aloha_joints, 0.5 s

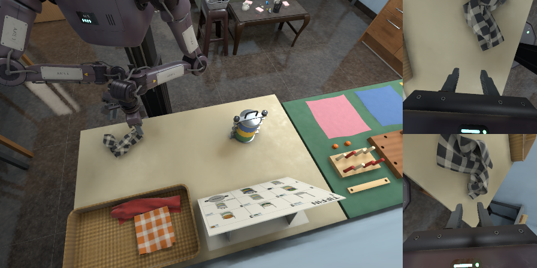R joints 57 16 -141 117 11 -103 47, 252 -77 81, 69 -16 -71, 69 -16 71, 30. L joints -7 19 -37 124 27 -107 -56, 340 108 157, 5 2 -100, -94 -34 -5, 44. Torso joints 845. Base. Camera 746 410 844, -50 -5 -86, -11 99 1
[-0.120, 0.325, -0.648, 2.164, 0.477, -1.867, -0.983, 0.40, 0.992, 0.277, -2.460, 2.037, 0.191, -1.802, 0.823, 0.28, 0.845, 0.000, 0.000, 0.000]

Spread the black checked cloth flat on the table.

[-0.135, 0.303, -0.709, 2.104, 0.516, -1.835, -0.856, 0.31, 1.011, 0.588, -2.286, 2.175, 0.104, -1.506, 0.671, 0.22, 0.845, 0.000, 0.000, -0.001]
